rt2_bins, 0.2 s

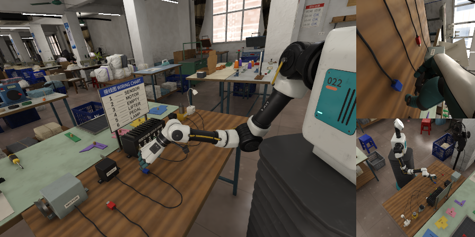R 550 -321 60, 51 -36 -78, 57 82 0, 27, tips 15 17 124, 15 75 125, 6 44 74, -10 40 66, -21 39 60. Base. Camera 387 272 563, -1 -90 -43, -99 6 -9

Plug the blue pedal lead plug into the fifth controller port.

0 129 126 111 128 128 136 219 128 133 128 129 120 128 128 128 128 128 128 128 128 128 128 128 128 128
